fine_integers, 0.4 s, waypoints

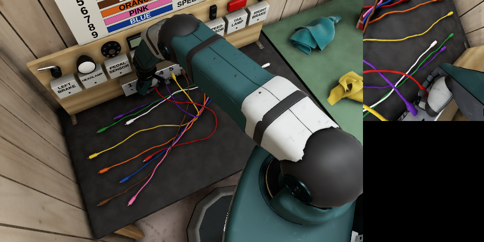R 561 -333 58, -16 -60 -78, 55 60 -58, 0, tips 18 35 106, 19 56 108, 6 45 63. Base. Camera 188 181 990, 21 -39 -90, -92 -39 -4
56064,-33285,5849,9337,27721,-10236,35,1849,3545,10587,1852,5635,10785,612,4524,6270,0,0,0

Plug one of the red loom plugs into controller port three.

56378,-33525,6060,9369,27668,-10229,0,1955,5335,9598,2252,3832,9386,613,4525,6285,23,-3,-3
